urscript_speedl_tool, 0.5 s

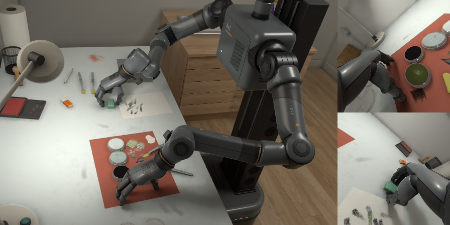R -140 837 1081, 0 100 0, -98 0 -18, 44, tips 16 16 124, 26 77 125, 6 77 125, -13 40 67. L 6 835 651, -3 100 -1, 94 3 33, 96, tips 17 13 122, 29 -106 123, 6 -107 125, -18 -107 121. Camera 854, 8 62 78, 99 -12 0

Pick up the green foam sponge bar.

speedl(in_tool([0.000, 0.000, -0.010, 0.00, 0.00, 0.00]), a=5) # right
rq_move(255) # right
set_thumb([0.005, 0.046, -0.014]) # right
set_index([-0.002, -0.028, -0.005]) # right
set_middle([0.000, -0.025, -0.007]) # right
set_ring([0.000, 0.000, -0.004]) # right
speedl(in_tool([0.000, 0.000, 0.000, 0.00, 0.00, 0.00]), a=5) # left
rq_move(0) # left
set_thumb([0.000, 0.000, 0.000]) # left
set_index([0.000, 0.000, 0.000]) # left
set_middle([0.000, 0.000, 0.000]) # left
set_ring([0.000, 0.000, 0.000]) # left
